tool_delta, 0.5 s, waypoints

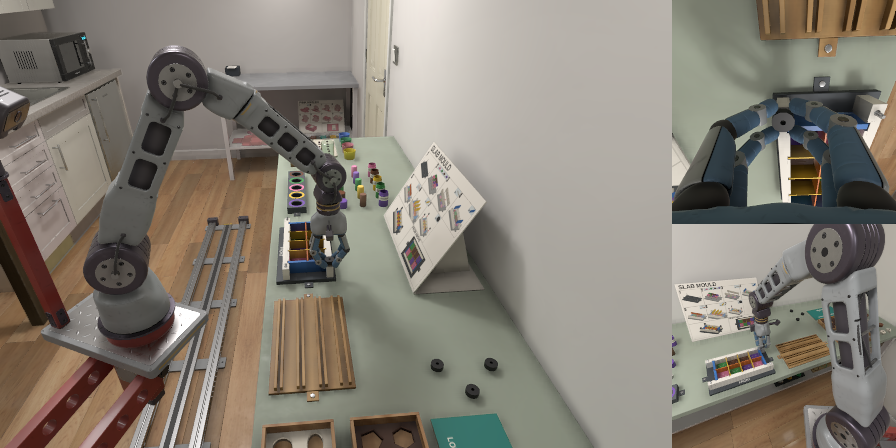R -25 644 920, 0 100 0, -100 0 -8, 11, tips 18 -14 147, 18 14 147, -18 14 147, -18 -14 147. Base. Camera 708, -1 50 86, 100 1 0

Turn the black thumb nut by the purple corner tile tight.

R500500501500500575489t500504500i500491500m500491500r500509500 B500500500
